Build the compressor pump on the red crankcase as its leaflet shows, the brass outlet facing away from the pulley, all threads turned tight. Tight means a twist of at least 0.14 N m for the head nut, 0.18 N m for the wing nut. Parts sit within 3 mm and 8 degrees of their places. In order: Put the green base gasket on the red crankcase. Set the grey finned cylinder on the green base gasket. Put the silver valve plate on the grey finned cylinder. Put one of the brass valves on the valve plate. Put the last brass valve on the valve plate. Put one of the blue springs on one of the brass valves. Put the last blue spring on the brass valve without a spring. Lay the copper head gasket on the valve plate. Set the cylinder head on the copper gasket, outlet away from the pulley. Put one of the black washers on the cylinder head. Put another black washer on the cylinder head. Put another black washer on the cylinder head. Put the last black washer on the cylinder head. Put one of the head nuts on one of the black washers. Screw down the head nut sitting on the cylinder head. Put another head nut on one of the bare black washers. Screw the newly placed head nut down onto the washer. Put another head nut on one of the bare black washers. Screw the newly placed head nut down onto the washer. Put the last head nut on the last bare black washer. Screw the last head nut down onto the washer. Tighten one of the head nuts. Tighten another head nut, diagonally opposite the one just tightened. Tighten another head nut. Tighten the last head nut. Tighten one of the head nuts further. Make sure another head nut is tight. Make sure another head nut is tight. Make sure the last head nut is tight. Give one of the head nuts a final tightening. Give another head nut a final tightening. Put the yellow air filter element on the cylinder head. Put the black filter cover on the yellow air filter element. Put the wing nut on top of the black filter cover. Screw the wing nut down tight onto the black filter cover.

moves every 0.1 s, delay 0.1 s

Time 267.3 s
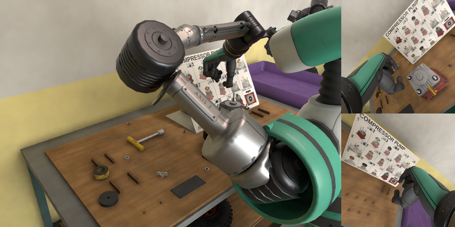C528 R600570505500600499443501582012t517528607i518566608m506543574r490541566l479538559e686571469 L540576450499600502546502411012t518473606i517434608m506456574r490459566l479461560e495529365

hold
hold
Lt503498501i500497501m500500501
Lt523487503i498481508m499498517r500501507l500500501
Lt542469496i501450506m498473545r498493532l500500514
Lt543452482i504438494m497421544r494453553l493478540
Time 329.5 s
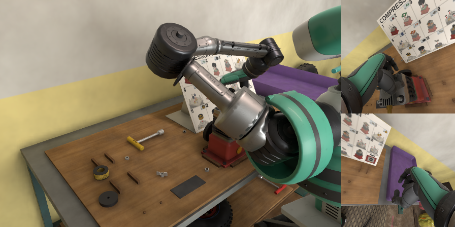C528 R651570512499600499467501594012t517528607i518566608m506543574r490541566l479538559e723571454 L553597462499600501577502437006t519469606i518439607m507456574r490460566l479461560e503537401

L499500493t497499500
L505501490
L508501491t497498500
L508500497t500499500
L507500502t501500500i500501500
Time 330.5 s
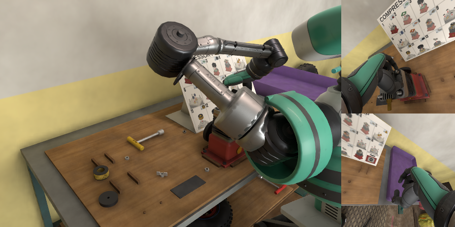C528 R650570512500600499467501594012t517528607i518566608m506543574r490541566l479538559e723571454 L556597461499600501578501437007t517468607i518435609m507456574r490460566l479461560e505536402

L510501497i501506498
L512500499i501506497
L503500507i500506497
L486500521e490508493
L478501521i499498501e485510488
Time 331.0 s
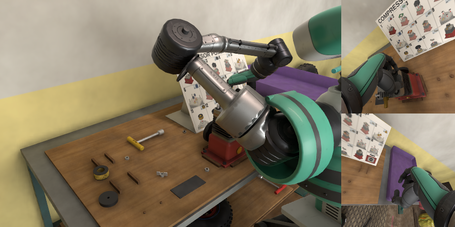C528 R651570511499600499467500594012t517528607i518566608m506543574r490541566l479538559e723571454 L556597464499600501577502437004t517468607i518442606m507456574r490460566l479461560e506536404

L485501507
L496500494
L504500491i500499501
L505500493
L504501493t498501500i500499500
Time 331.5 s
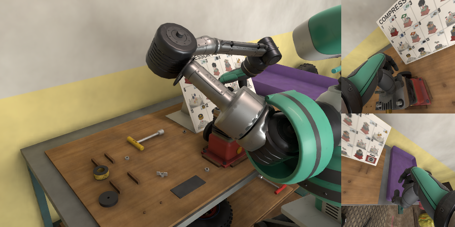C528 R651570512499600499467501594012t517528607i518566608m506543574r490541566l479538559e723571453 L553597464499600501577502437004t519467606i518439608m507456574r490460566l479461560e504536402

L501501493
L499501493t497502501
L498501494t497501500
L496502494t496501500
L498502495t495499500
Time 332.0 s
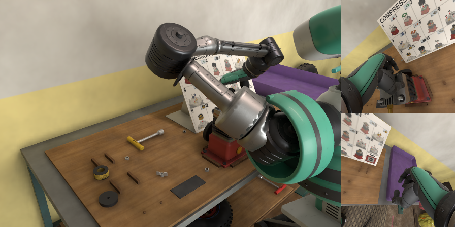C528 R651571512499600499467501594012t517528607i518566608m506543574r490541566l479538559e723571453 L553596462499600501577502437007t520470607i518438608m507456574r490460566l479461560e503537400

R500501499 L502502496
L506501498t496498499
Lt498498499
Lt500499499
Lt503500500
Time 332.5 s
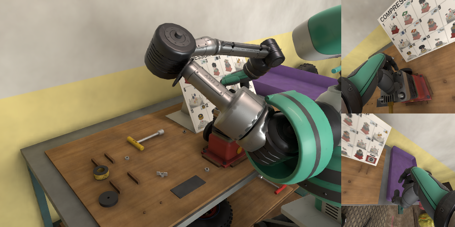C528 R650571512500600499466501594012t517528607i518566608m506543574r490541566l479538559e723571454 L553597461499600501577502437005t514468606i518438608m507456574r490460566l479461560e503536401

hold
hold
L503501494
L504501490
L504500493
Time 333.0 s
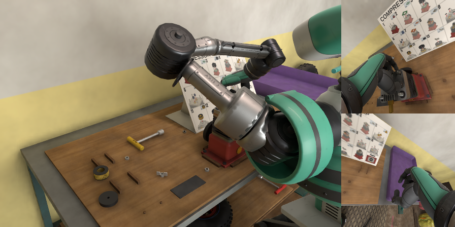C528 R650571512500600499467501594012t517528607i518566608m506543574r490541566l479538559e723571453 L554597459499600501577502437007t517468606i518436608m507456574r490460566l479461560e503536400

L504500499
L506500502i500503499
L507501503i500504499
L509501503
L509501501i501505498
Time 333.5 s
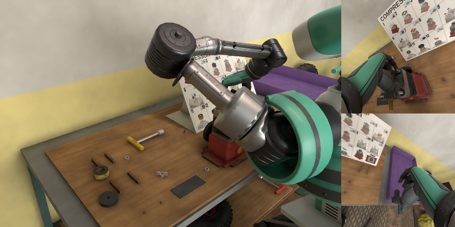C528 R650570512500600499466501594012t517528607i518566608m506543574r490541566l479538559e723571453 L555597460499600501578501437007t517468606i517435609m507456574r490460566l479461559e504536402

L510501499i501506498
L510501497i501507497
L511501498i501508496e501498498
L510500501i501509496
L497500513i502510496
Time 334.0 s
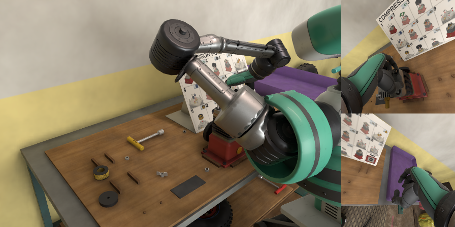C528 R650571512500600499467501594012t517528607i518566608m506543574r490541566l479538559e723571454 L558597461499600501577501437006t517468606i518439607m507456574r490460566l479461560e507534404

L483499524
L481501516i499498501
L490502501i499495502
L500501492
L505500492
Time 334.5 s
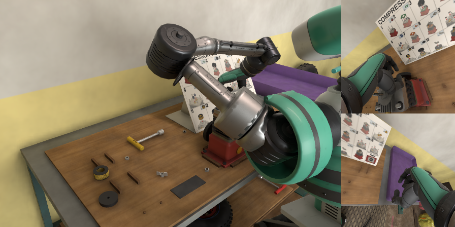C528 R650571512500600499467501594012t517528607i518566608m506543574r490541566l479538559e723571454 L552597465499600501577501437004t519467606i518439607m507456574r490460566l479461560e504537402

L505500493
L502501493
L500501494
L499501494
L498501494t496501501
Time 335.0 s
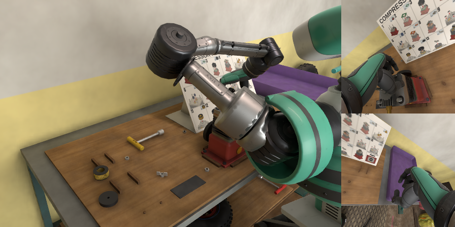C528 R650571512499600499467501594012t517528607i518566608m506543574r490541566l479538559e723571454 L553597463499600501577502437005t521467606i518439608m507456574r490460566l479461560e504537401

L497501493
L500501488t494500500
L505502485t493499500
L507502491
L506501500t501500500
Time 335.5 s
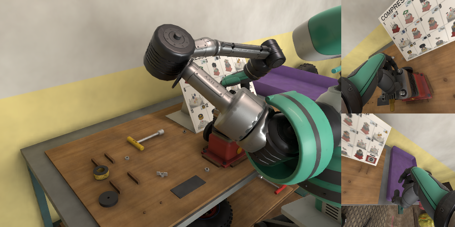C528 R650570511500600499466501594012t517528607i518566608m506543574r490541566l479538559e723571454 L553597458499600501578502437006t515468607i518437608m507456574r490460566l479461560e503536400

L507500504e498499496
L508500504t502500499e499500498
L509500502i500503499e499501499
L509501500t501500500
L510501499
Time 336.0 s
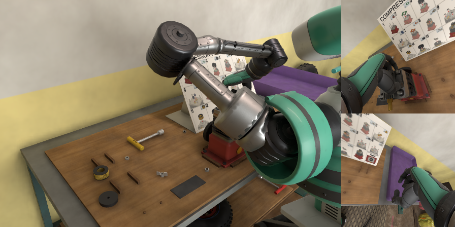C528 R650571512500600499467501594012t517528607i518566608m506543574r490541566l479538559e723571454 L555597460499600501578502437008t517468606i517434609m507456574r490460566l479461560e505535402

L510501498i501506498
L512501498i501508497
L511501502i502510496
L499501513i502512496
L483500523i501508497
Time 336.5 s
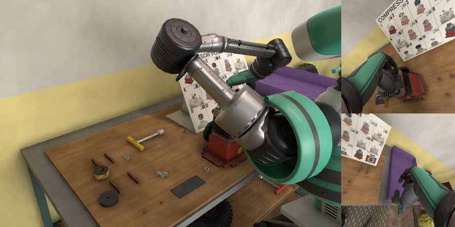C528 R651571512499600499467501594012t517528607i518566608m506543574r490541566l479538559e723571454 L558597462499600501577502437004t517468607i519441607m507456574r490460566l479461560e507535404

L481501516i500499501
L490502501i499496502
L500501492i499495502
L505499492
L505500493i500499500
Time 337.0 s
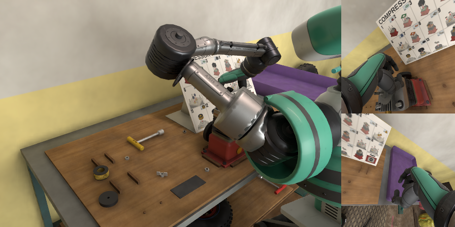C528 R650571512500600499467501594012t517528607i518566608m506543574r490541566l479538559e723571454 L553597465499600501577502437004t519467606i518439608m507456574r490460566l479461560e504537402

L503501493e494500490
L500501494t498501500
L499501494
L497501494
L497501494t497499500
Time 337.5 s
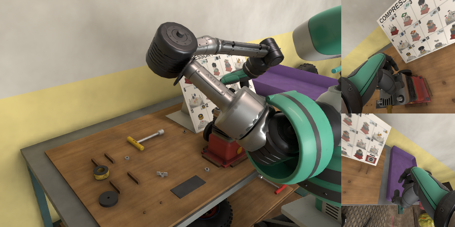C528 R651571512499600499467501594012t517528607i518566608m506543574r490541566l479538559e723571454 L553597462499600501577502437007t519469607i518439608m507456574r490460566l479461560e504536400

L500501490t496498500
L505501487t496497499
L508501492
L507500500t501500500
L507500503t501500500
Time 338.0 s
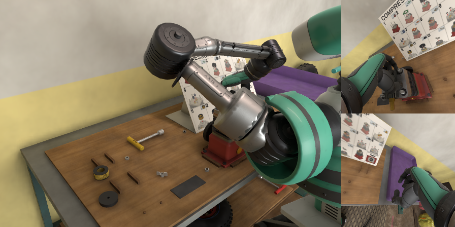C528 R650570512500600499466501594012t517528607i518566608m506543574r490541566l479538559e723571454 L554597459499600501578502437006t516467606i518437609m507456574r490460566l479461560e503536400

L508501503t502501500
L509501502
L509501501i501504499
L509501499i501505498
L510501497i501506497
